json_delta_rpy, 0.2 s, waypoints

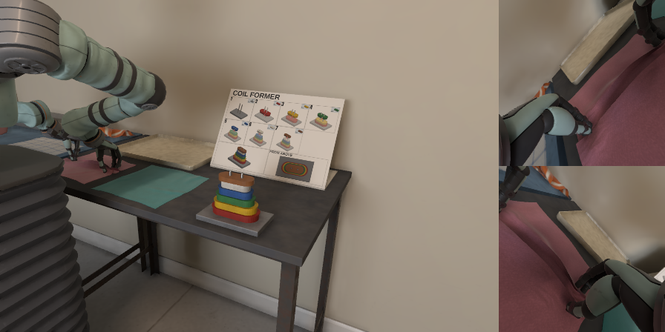R 428 49 13, 1 0 -100, 100 -3 1, 24, tips 12 19 105, 18 55 106, 3 56 105. L 432 239 13, 1 0 -100, -100 3 -1, 0, tips 12 -38 105, 18 -42 106, 5 -39 105. Base. Camera -290 -825 407, 85 41 -34, 45 -89 3

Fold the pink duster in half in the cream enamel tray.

{"right": {"position": {"x": 0.9, "y": -0.2, "z": -1.7}, "rotation": {"roll": -0.1, "pitch": 0.0, "yaw": 0.0}, "grip": 0.18, "thumb": {"thumb_x": 0.0, "thumb_y": 5.5, "thumb_z": 0.0}, "index": {"index_x": 0.0, "index_y": -6.0, "index_z": 0.0}, "middle": {"middle_x": 0.0, "middle_y": -4.0, "middle_z": 0.5}}, "left": {"position": {"x": 1.2, "y": 0.8, "z": -3.2}, "rotation": {"roll": 0.1, "pitch": 0.0, "yaw": 0.0}, "thumb": {"thumb_x": 3.3, "thumb_y": -27.9, "thumb_z": -12.7}, "index": {"index_x": -2.2, "index_y": 18.8, "index_z": -8.7}, "middle": {"middle_x": -0.2, "middle_y": 6.9, "middle_z": -3.3}}, "base": {"forward": 0.1, "left": 0.1, "turn_left": 0.0}}
